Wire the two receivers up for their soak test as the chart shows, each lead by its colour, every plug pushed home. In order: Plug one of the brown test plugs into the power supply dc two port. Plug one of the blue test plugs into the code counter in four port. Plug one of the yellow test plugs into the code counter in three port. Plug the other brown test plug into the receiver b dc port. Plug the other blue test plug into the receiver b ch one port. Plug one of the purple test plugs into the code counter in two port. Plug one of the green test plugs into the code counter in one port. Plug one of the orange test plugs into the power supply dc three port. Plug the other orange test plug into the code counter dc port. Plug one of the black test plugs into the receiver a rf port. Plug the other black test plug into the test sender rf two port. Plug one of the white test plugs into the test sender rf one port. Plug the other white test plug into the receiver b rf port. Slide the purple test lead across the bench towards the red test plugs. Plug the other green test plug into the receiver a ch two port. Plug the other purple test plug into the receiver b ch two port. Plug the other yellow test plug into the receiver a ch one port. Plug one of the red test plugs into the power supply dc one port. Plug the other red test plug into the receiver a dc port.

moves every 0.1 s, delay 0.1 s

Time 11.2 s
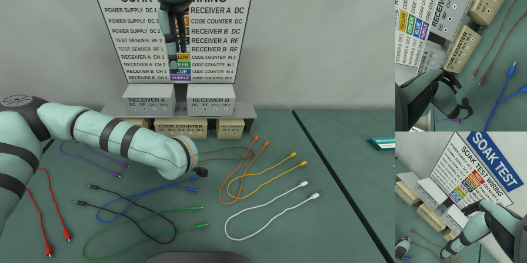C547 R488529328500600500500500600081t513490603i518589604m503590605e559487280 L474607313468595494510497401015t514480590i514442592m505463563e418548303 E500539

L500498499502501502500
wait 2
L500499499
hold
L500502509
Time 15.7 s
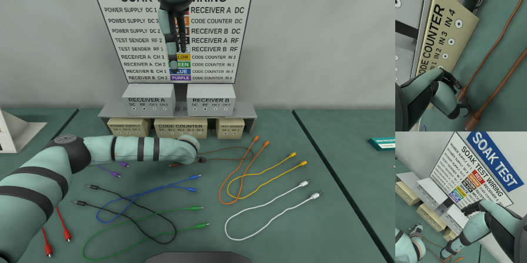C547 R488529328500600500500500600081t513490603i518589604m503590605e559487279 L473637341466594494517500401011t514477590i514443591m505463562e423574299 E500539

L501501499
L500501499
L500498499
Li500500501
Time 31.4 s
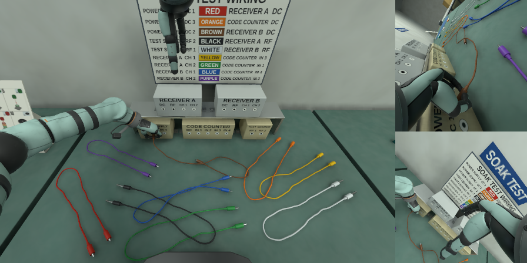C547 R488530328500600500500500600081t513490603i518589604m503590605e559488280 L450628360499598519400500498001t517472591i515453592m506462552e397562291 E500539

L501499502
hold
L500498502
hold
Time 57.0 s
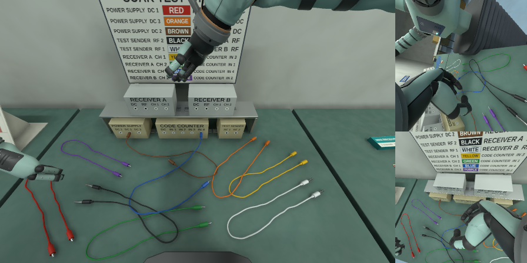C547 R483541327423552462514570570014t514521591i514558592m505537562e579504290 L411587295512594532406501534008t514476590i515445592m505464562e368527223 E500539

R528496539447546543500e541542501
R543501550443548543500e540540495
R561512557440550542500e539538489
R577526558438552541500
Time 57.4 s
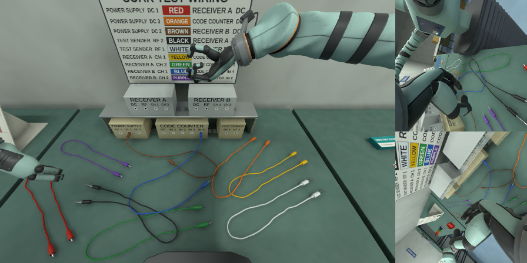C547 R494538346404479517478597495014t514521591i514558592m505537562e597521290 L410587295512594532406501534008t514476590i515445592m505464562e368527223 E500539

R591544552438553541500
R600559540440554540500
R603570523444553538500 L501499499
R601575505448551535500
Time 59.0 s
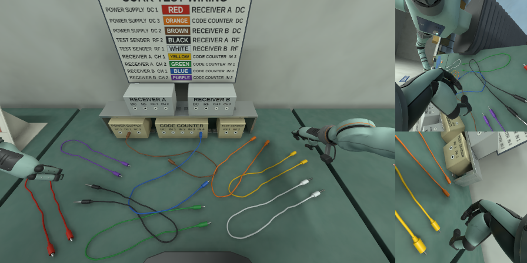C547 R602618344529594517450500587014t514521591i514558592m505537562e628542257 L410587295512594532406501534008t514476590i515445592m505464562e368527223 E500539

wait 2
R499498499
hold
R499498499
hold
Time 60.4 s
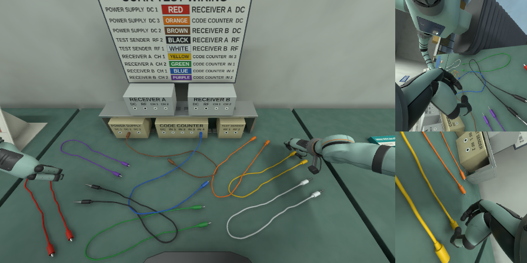C547 R601635343529594517448500586008t514525589i515554590m505536561e627552260 L410587295512594532406501534008t514476590i515445592m505464562e368527223 E500539

R500506499
R500503499
hold
hold
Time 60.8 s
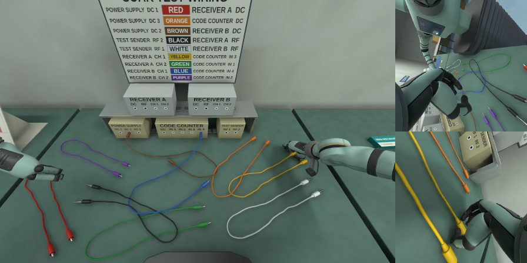C547 R601637344529594518448500586011t514523590i515555591m505536562e627555261 L410587295512594532406501534008t514476590i515445592m505464562e368527223 E500539

R498499498t500504500i500496501
R497497498
Ri500496501
Rt501503500i501495500
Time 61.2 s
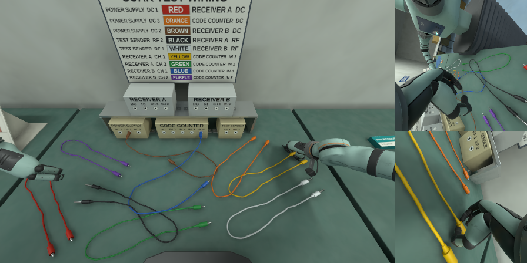C547 R600637343529594517448500586006t514526590i515553592m505536562e627555261 L410587295512594532406501534008t514476590i515445592m505464562e368527223 E500539

Ri501495500
Ri501495500
R500498499t500499499i500499499
Rt500502498i500497497m500500499
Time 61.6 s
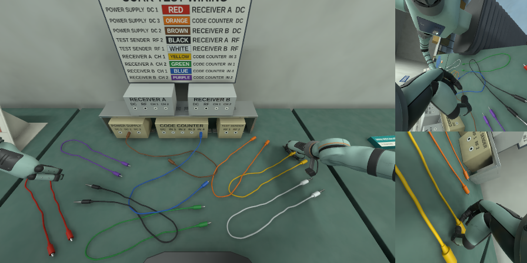C547 R600637343529594518448500586003t515527591i516549592m505536562e627555261 L410587295512594532406501534008t514476590i515445592m505464562e368527223 E500539

R500496499t501505497i501495496m500500497
R500493499
R500491499t501507498i501494498m500500497
R500490498m500500497
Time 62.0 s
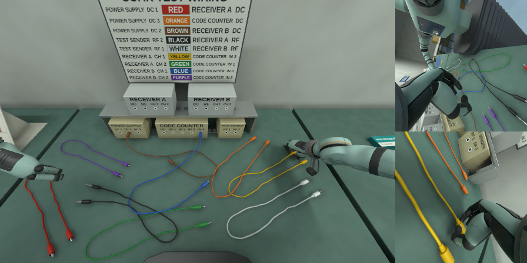C547 R600636343529594518448500586003t515527589i516548591m505537560e627554261 L410587295512594532406501534008t514476590i515445592m505464562e368527223 E500539

R500492498
Ri501493497m500500497
hold
hold
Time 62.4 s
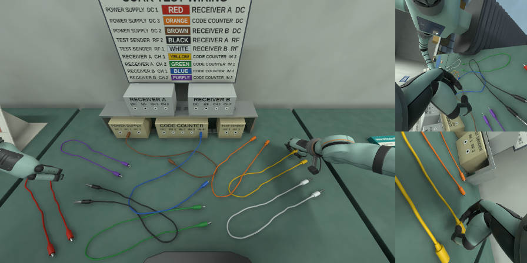C547 R600633343529594518448500586002t515527590i515548592m505537556e627552260 L410587295512594532406501534008t514476590i515445592m505464562e368527223 E500539

R498487499500498500500t500512494i502489494m500501498
R494475498500496500500t502519489i504483488
R479474494499492501500t502520488i504482487
R462478491499488502500t503520488i502481486m500500499
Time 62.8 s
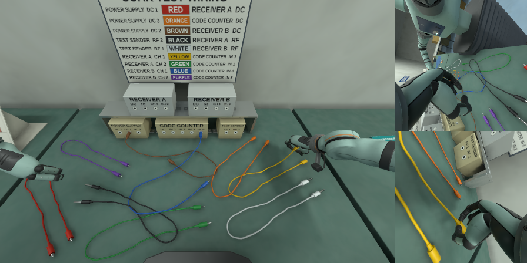C547 R597627343528594519444500583001t514529590i517548592m505538554e627548259 L410587295512594532406501534008t514476590i515445592m505464562e367527223 E500539

R453484490499487502500m500500499
R449490490498487502500
R449492490498486502500t504520488
R449492490498486502500e491501518
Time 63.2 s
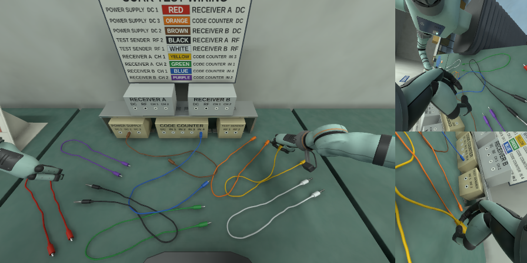C547 R579621339523595522431500572001t514529590i516548592m505538553e626546262 L410587295512594532406501534008t514476590i515445592m505464562e368527223 E500539

R449492490498486502500
R449493490498487502500
R448495492498487502500
R448496495498486502500
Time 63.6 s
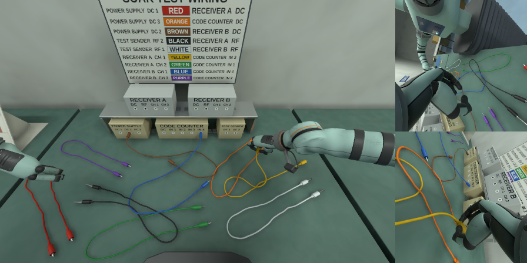C547 R553619335515596523416500554001t514529590i516548592m505538553e622548271 L410587295512594532406501534008t514476590i515445592m505464562e368527223 E500539

R449498498498486501500
R449499499498486501500
R449501501498487502500
R449502502498487502500
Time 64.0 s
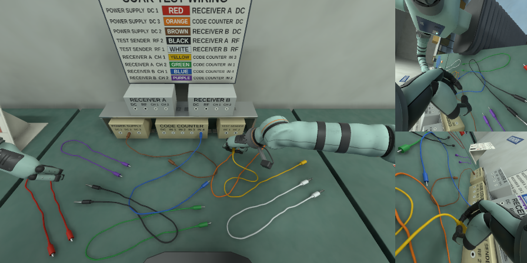C547 R529618334509597522406501534001t513529590i516548592m505538553e611552284 L410587295512594532406501534008t514476590i515445592m505464562e368527223 E500539

R449502503498487501500e461505529
R449502504498487501500
R449504505498487501500
R453506506499487501500
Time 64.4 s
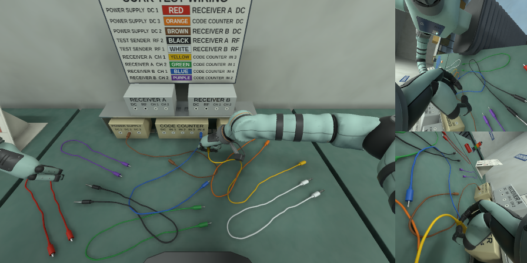C547 R509620336504598519401501517001t514529590i516548592m505538553e594555296 L410587295512594532406501534008t514476590i515445592m505464562e368527223 E500539

R464510509499489501500
R477514512499492501500
R490514512
R499510510
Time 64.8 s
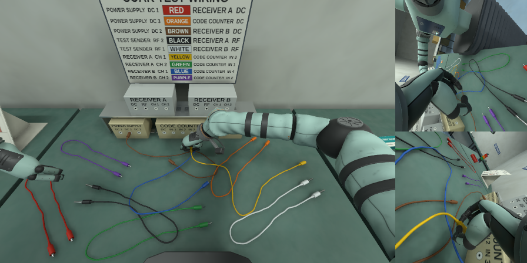C547 R491626341500599517400500499001t514529590i516548592m505538553e577562302 L411587294512594532406501534008t514476590i515445592m505464562e368527223 E500539

R502505506
R502502501501500500500
R501500500
hold
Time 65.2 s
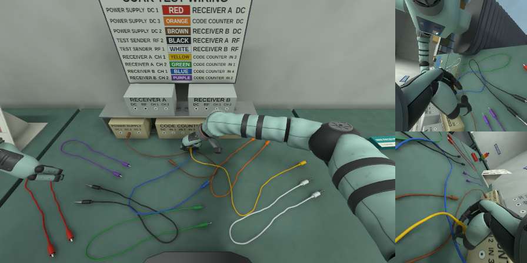C547 R491629343500598517400500499001t514529590i516548592m505538553e575565302 L410587294512594532406501534008t514476590i515445592m505464562e368527223 E500539

hold
hold
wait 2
R502498498
Rt505520488i504480485
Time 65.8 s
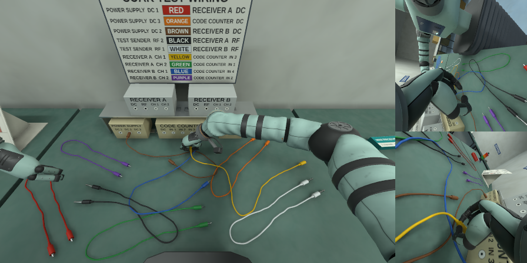C547 R491629343500598518400500499001t514529590i516548592m505538553e575565302 L410587295512594532406501534008t514476590i515445592m505464562e368527223 E500539

R502499499
hold
hold
hold
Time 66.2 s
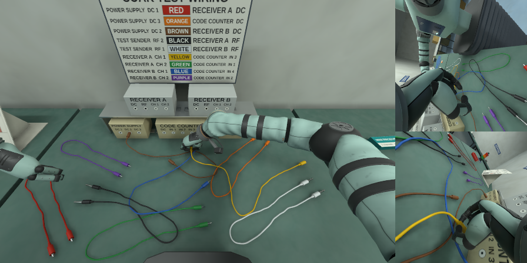C547 R491629343500598518400500499001t514529590i516548592m505538553e575565302 L410587295512594532406501534008t514476590i515445592m505464562e368527223 E500539

R501498510500502500500
R501497522499504500500
R502497523499504500500
R502498519499504501500
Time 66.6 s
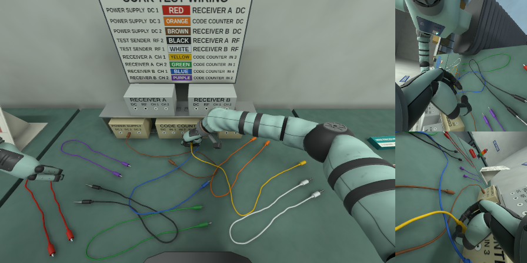C547 R492629350501599516400500503001t514529590i516548592m505538553e572566303 L410587295512594532406501534008t514476590i515445592m505464562e368527223 E500539

R501498514
R501498510
R501498507501501500500
R501498505
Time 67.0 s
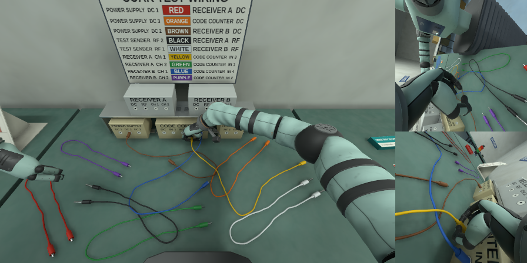C547 R492629356501599515400500506001t514529590i516548592m505538553e568568303 L410587294512594532406501534008t514476590i515445592m505464562e368527223 E500539

R501498504501501500500
R501498502502502500500
R501498501503502500500
R501499501
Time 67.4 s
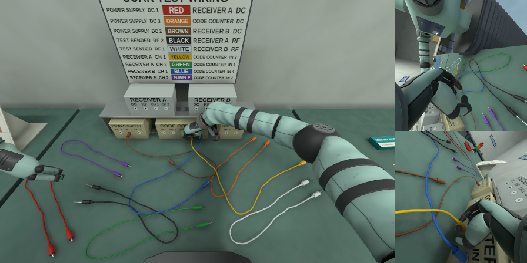C547 R492629358501599517400500508001t514529590i516548592m505538553e567568303 L411587294512594532406501534008t514476590i515445592m505464562e368527223 E500539

hold
hold
hold
R503498501
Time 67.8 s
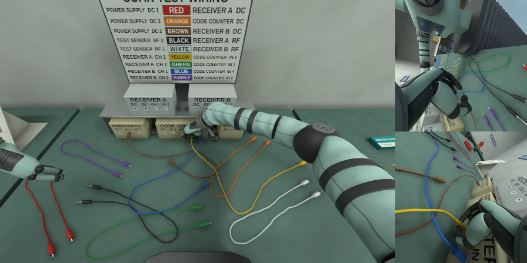C547 R492629358501598518400500508001t514529590i516548592m505538553e567568303 L411587295512594532406501534008t514476590i515445592m505464562e368527223 E500539

R503498503500499499500
R503498503500498499500
R503498504500497500500
R502499504500497501500
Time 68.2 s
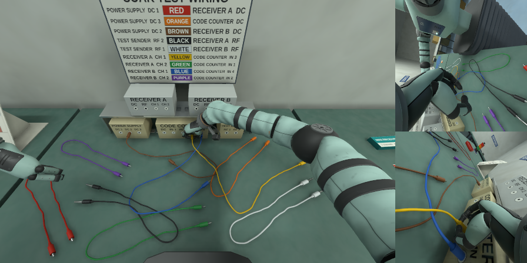C547 R492629359502598518400501506001t514529590i516548592m505538553e566568303 L411587295512594532406501534008t514476590i515445592m505464562e368527223 E500539

R502498504500498500500t505519489
R503499505500498500500
R503499506500497500500
R503499506500497500500
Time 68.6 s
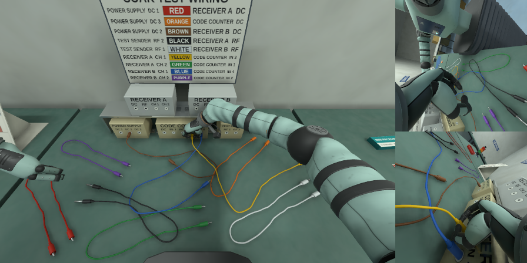C547 R492629361500598518400500502001t516529590i516548592m505538553e564569304 L411587295512594532406501534008t514476590i515445592m505464562e368527224 E500539

R503499507500498500500
R504499508
R504499506
R504499505
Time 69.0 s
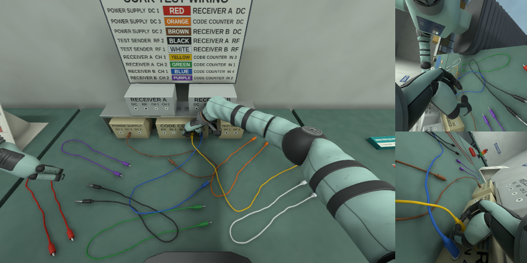C547 R492629363500598518400500498001t518529590i516548592m505538553e561570304 L411587295512594532406501534008t514476590i515445592m505464562e368527224 E500539

hold
Rt500519490i504480484
Rt499519488i504480485
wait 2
R504499503t500510495i502489494
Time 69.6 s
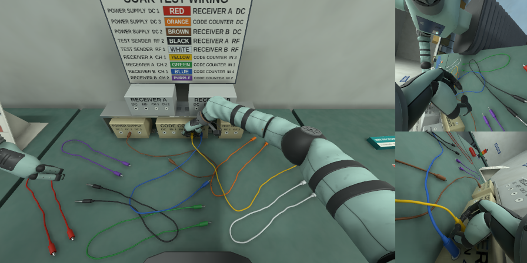C547 R492629363500598518400500498001t518529590i516548592m505538553e561570304 L411587295512594532406501534008t514476590i515445592m505464562e368527225 E500539

R504499499t501500500i500499500
R504497492t500499500i500501500
R503493483t501498500i501501500e518491500
R502482475500499500500t501497500i501501499
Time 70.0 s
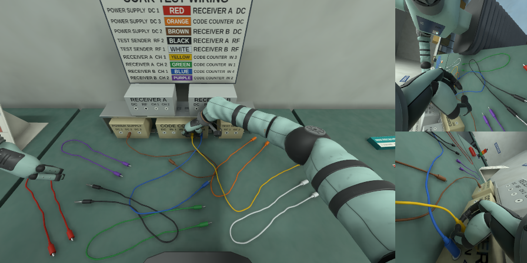C547 R493628361500598518400501498003t517529590i515550593m505538553e564569303 L411587295512594532406501534008t514476590i515445592m505464562e368527224 E500539

R501473471500497501500t500497500i500502499
R499477475500494501500t498497500i499505499m500499504
R497484482501489500500m500499506
R495488483502486500500t497499501i499502500m500499507
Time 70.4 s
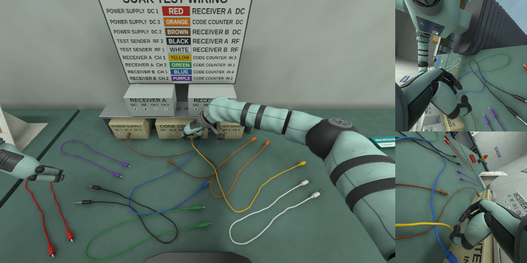C547 R492620351499598519400500494006t518526590i515552592m505537554e573563303 L410587295512594532406501534008t514476590i515445592m505464562e368527223 E500539

R493490482502484501500m500500505
R491492480503483501500m500500504
R489494478503483501500
R488496479503483502500
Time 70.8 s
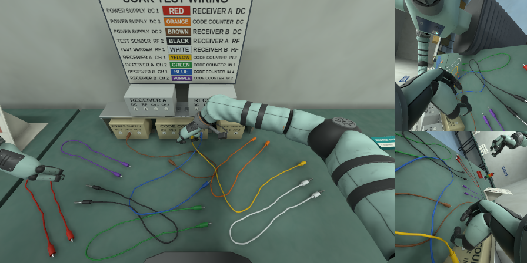C547 R488616343493597523404500470008t515525591i515554592m505536561e573563303 L410588295512594532406501534008t514476590i515445592m505464562e368527223 E500539

R486498481502483502500
R484500485502483502500
R482501488502484502500e480505502
R481504492503484502500
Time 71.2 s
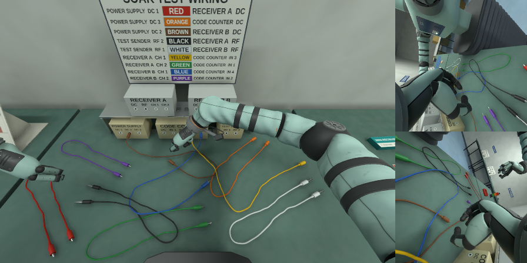C547 R481616335484596524416500446008t515525591i515554592m505536562e569566303 L410587295512594532406501534008t514476590i515445592m505464562e368527223 E500539

R481506496503484502500
R485509498502486502500
R491511499502488502500
R496514499501492501500
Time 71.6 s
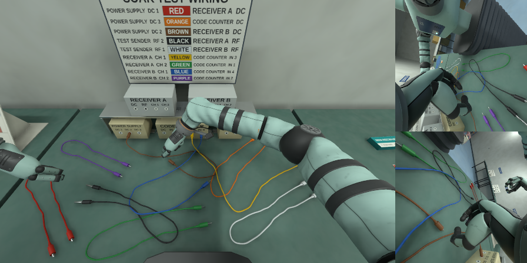C547 R473619333476595522431499428008t515525591i515554592m505536562e558569303 L411587295512594532406501534008t514476590i515445592m505464562e368527223 E500539

R499515499501496500500
R501509499
R501503499
hold
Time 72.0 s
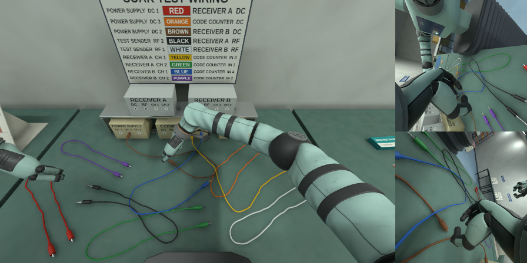C547 R472625333473594521437500422008t515525591i515554592m505536562e554573302 L411587295512594532406501534008t514476590i515445592m505464562e368527223 E500539

hold
hold
R502508498t499496500i499504500
R502518496
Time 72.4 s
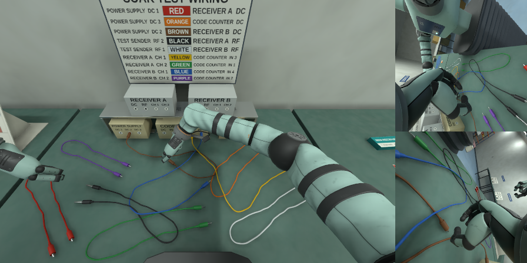C547 R472626333474594521437500422008t515525591i514554592m505536562e554573302 L411587295512594532406501534008t514476590i515445592m505464562e368527223 E500539

R501519496500500501500
R501516498t500498500
R501513498501499500500
R501509498
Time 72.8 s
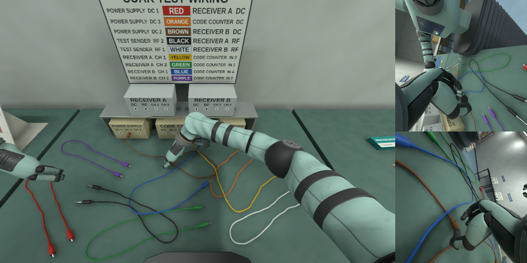C547 R472634333473594521437499422014t514521591i514558592m505536562e552578300 L411587295512594532406501534008t514476590i515445592m505464562e368527223 E500539

R501506499
R501505499
hold
R502501499
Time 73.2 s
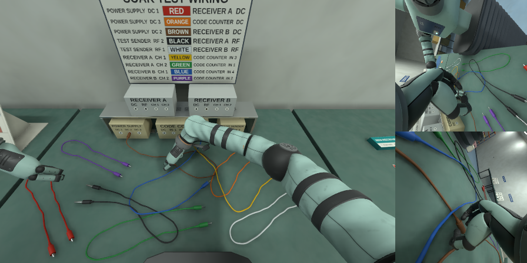C547 R472638333473594521438500422014t514520591i514558591m505536562e551580299 L411587295512594532406501534008t514476590i515445592m505464562e368527223 E500539

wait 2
R501498499500500500500t501505500i501495500
R501496499
hold
R501497499i500495500
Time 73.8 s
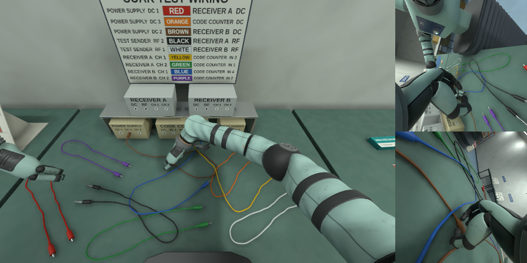C547 R472637332473594521438500422010t515523591i515555591m505536562e551580299 L411587295512594532406501534008t514476590i515445592m505464562e368527223 E500539

Ri500495500
Rt500501500
Rt500502500i501495500
Rt500503500i501495500
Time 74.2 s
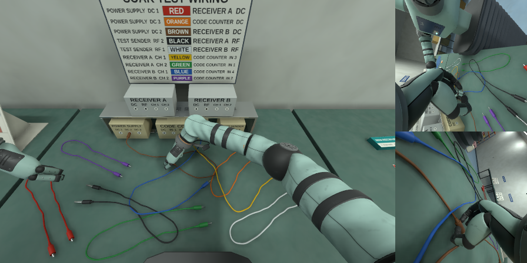C547 R472637333473594521438500422005t515526591i515550592m505536562e551580299 L411587295512594532406501534008t514476590i515445592m505464562e368527223 E500539

R501496499t500499500i500499500
R501493499t500502498i500498498m500500499
R501491499t500505497i500496497m500500497e501493503
R501489499t500507496i501495496
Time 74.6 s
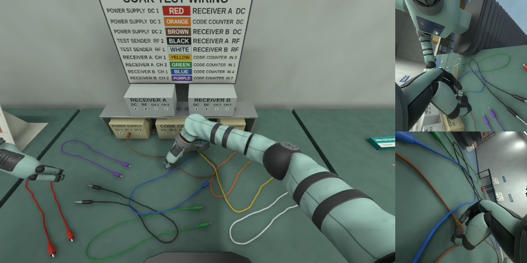C547 R472636333473594521438500422004t515526591i515548592m505536562e552579299 L411587295512594532406501534008t514476590i515445592m505464562e368527223 E500539

R501492499i501495497m500500497
Rt501507497i502493497m500500497
Ri501493497
R501498499m500500497
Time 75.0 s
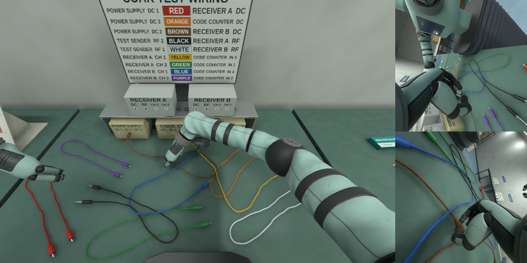C547 R472633333473594521438500422003t515527590i515548591m506536559e553577300 L411587295512594532406501534008t514476590i515445592m505464562e368527223 E500539

hold
hold
R501489499500502500500t501509496i502491495m500500498
R502479499499505499500t502516492i503486491m500501498
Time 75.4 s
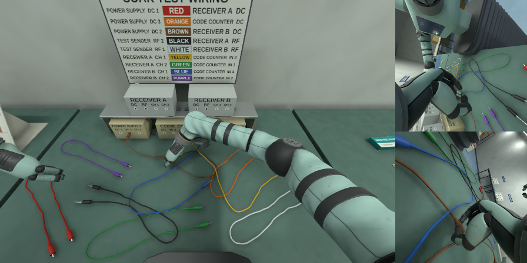C547 R472633333473594521438500422003t515527590i515548592m506536556e553577300 L411587295512594532406501534008t514476590i515445592m505464562e368527223 E500539

R505475499499509499500t503521488i505482486
R508473500499512498500m500501499
R513472501497515498500t503522487i504480486m500501499
R517471502497517499500
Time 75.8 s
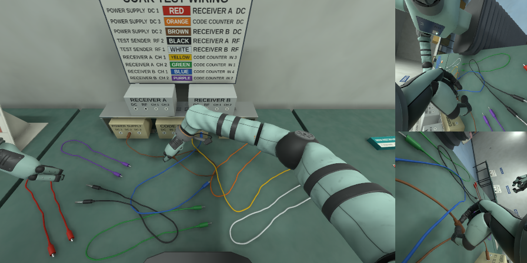C547 R474623333478595524428501431003t515527591i515547592m506537554e559571302 L411587295512594532406501534008t514476590i515445592m505464562e368527223 E500539

R519472504497517498500
R520472505497517498500e521474503
R520473507496517499500
R520474509496517499500
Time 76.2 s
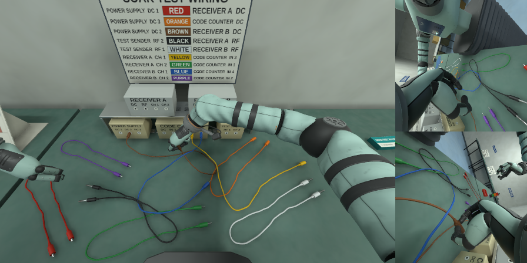C547 R481611335487596524412500452003t515527591i516547593m506538553e570561304 L411587295512594532406501534008t514476590i515445592m505464562e368527223 E500539

R520474511497517499500
R520474513497517499500
R519477515496517499500
R518482516496516499500
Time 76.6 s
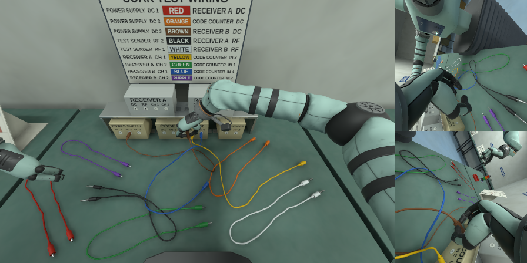C547 R490600340495598522403500478003t515527592i516547593m506538553e578551303 L410587295512594532406501534008t514476590i515445592m505464562e368527223 E500539

R514492517497513499500
R509501517498510500500
R505506514500506500500
R502509509t503522485i505480484
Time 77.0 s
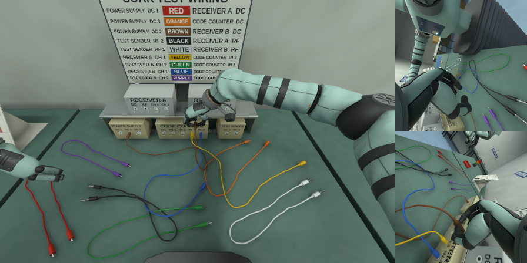C547 R496597348500599517400500498003t515527592i516547593m506538553e580548303 L410587295512594532406501534008t514476590i515445592m505464562e368527223 E500539

R501506505
hold
R501499499
hold
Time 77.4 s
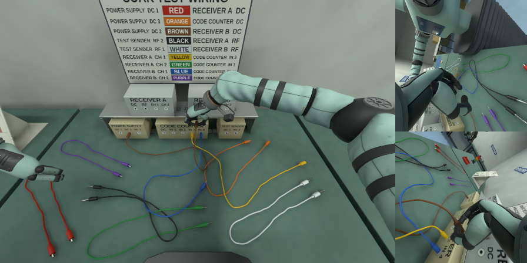C547 R497600351500598517400500500003t516527592i515547593m506538553e579550303 L410587295512594532406501534008t514476590i515445592m505464562e368527223 E500539

hold
R500498508501498500500
R500497517503497500500
R500496520504497500500
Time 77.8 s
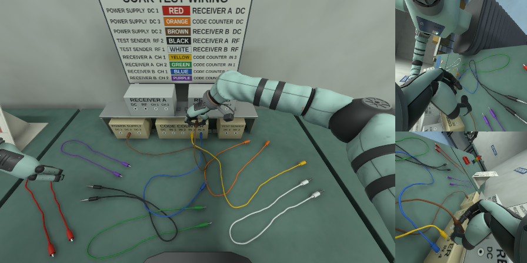C547 R496600353500598518400500499003t516527592i515547593m506538553e577551304 L410587295512594532406501534008t514476590i515445592m505464562e368527223 E500539

R500496520504497501500
R501497517503497501500
R501497512503498500500
R501497508502499500500
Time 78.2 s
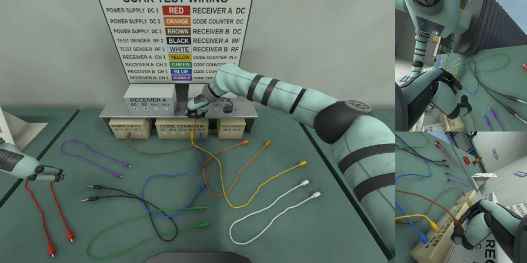C547 R496599362498597522400500494003t516527592i515547593m506538553e572553305 L410587295512594532406501534008t514476590i515445592m505464562e368527223 E500539

R502498507
R501499505501500500500
R501498504
R501498504502501500500
